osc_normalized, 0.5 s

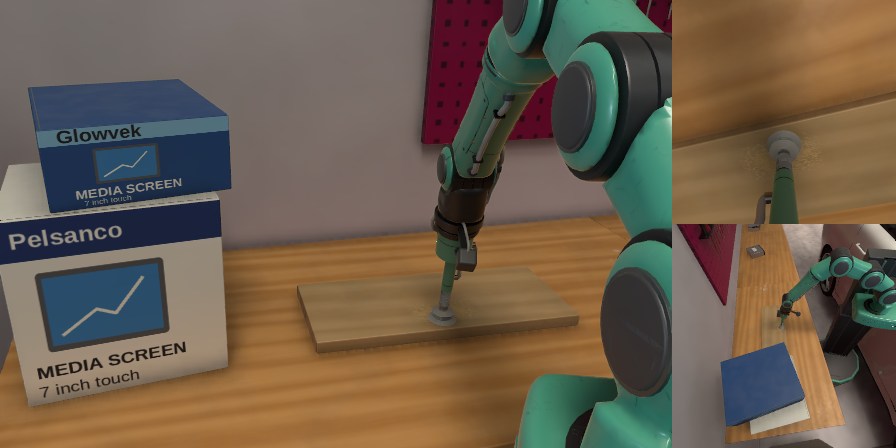R 142 -549 22, 2 -20 -98, 99 14 -1, 0. Camera 249 298 541, 7 -91 -40, -100 -9 3

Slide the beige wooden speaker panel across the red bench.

[0.422, -0.440, 0.010, -0.061, -0.047, 0.053, 1.00]
